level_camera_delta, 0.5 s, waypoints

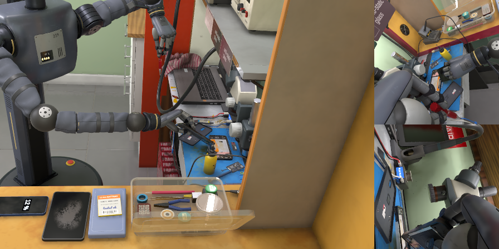R 100 863 1273, 85 51 -15, 44 -51 74, 1, tips 15 36 124, 22 53 125, 4 52 126, -12 49 120, -27 49 109. L -42 633 1458, 0 100 0, -60 0 80, 0, tips 15 -41 124, 25 -55 127, 6 -49 124, -10 -43 57, -22 -41 52. Camera 1711, 6 55 83, 99 -10 0

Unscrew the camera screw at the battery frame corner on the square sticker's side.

R499502500510505498499t500528487i498480489m500496498r501496498l500500500 L500500500t501493498i497509497m500500500r499500499l500500500
